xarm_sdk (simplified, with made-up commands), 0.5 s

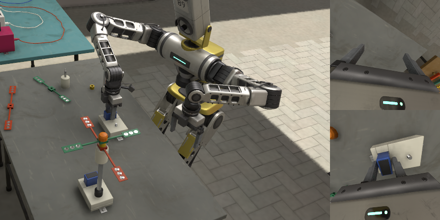R 425 -92 56, 0 0 -100, 29 96 0, 41. L 400 300 182, 0 0 -100, 0 100 0, 110. Base. Camera 1427 948 1177, -65 -48 -59, -67 72 15
right.set_servo_cartesian([424.5, -92.2, 56.0, 179.8, 0.1, 163.2])
right.set_gripper_position(316)
left.set_servo_cartesian([400.4, 300.0, 182.2, -180.0, 0.1, -180.0])
left.set_gripper_position(850)
base.move(0.0, 0.0, 0.0)

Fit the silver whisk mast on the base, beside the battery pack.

right.set_servo_cartesian([423.7, -92.7, 57.9, 179.8, -0.2, 163.3])
right.set_gripper_position(376)
left.set_servo_cartesian([400.1, 299.9, 181.7, -180.0, 0.1, -180.0])
base.move(-0.2, 0.0, 0.0)
